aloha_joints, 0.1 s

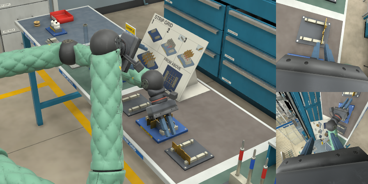R joints 72 61 -18 119 87 -91 -62, 661 -384 430, 72 41 -55, -55 -14 -82, 56. L joints 90 1 -84 76 -84 59 -13, 796 -381 74, 4 -60 -80, -100 -6 0, 16. Torso joints 499. Camera 108 -1406 1026, 40 75 -53, 88 -47 0
[1.573, 0.025, -1.473, 1.334, -1.465, 1.028, -0.232, 0.15, 1.250, 1.066, -0.309, 2.068, 1.511, -1.587, -1.083, 0.51, 0.499]

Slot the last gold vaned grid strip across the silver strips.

[1.557, 0.003, -1.483, 1.310, -1.477, 1.015, -0.238, 0.15, 1.250, 1.066, -0.308, 2.068, 1.511, -1.587, -1.083, 0.51, 0.499]
